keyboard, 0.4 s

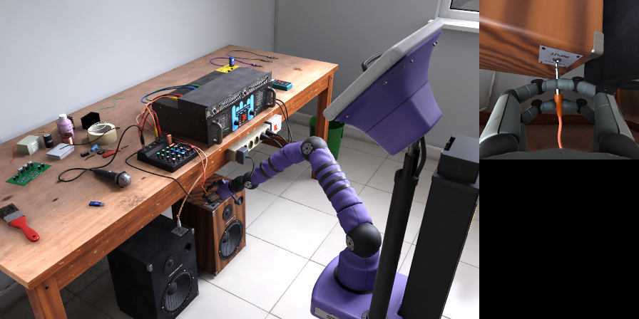R -159 1168 1647, -78 54 31, -29 13 -95, 0, tips 18 -6 129, 18 4 130, -18 11 130, -18 -12 130. Camera 1613, -1 51 86, 100 1 0

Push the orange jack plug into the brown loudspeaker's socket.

> d4 f5 w2
